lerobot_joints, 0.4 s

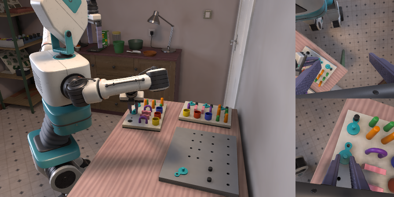R joints 103 34 -118 124 -113 46 46, 413 -30 845, 27 37 -89, 80 -60 0, 24. L joints 160 42 -114 101 143 -107 56, 309 208 1214, 0 0 -100, 0 100 0, 128. Torso joints 319. Camera -212 -1112 1555, 50 74 -45, 83 -56 0
{"right_j1.pos": 102.8, "right_j2.pos": 33.9, "right_j3.pos": -117.9, "right_j4.pos": 123.7, "right_j5.pos": -113.3, "right_j6.pos": 45.9, "right_j7.pos": 46.1, "right_grip.pos": 19, "left_j1.pos": 159.7, "left_j2.pos": 42.2, "left_j3.pos": -113.8, "left_j4.pos": 100.8, "left_j5.pos": 143.3, "left_j6.pos": -107.3, "left_j7.pos": 56.1, "left_grip.pos": 100, "t1.pos": 318.9}

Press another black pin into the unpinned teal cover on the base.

{"right_j1.pos": 110.1, "right_j2.pos": 38.9, "right_j3.pos": -114.0, "right_j4.pos": 126.2, "right_j5.pos": -100.9, "right_j6.pos": 49.3, "right_j7.pos": 38.3, "right_grip.pos": 19, "left_j1.pos": 159.7, "left_j2.pos": 42.2, "left_j3.pos": -113.8, "left_j4.pos": 100.8, "left_j5.pos": 143.3, "left_j6.pos": -107.2, "left_j7.pos": 56.1, "left_grip.pos": 100, "t1.pos": 318.9}
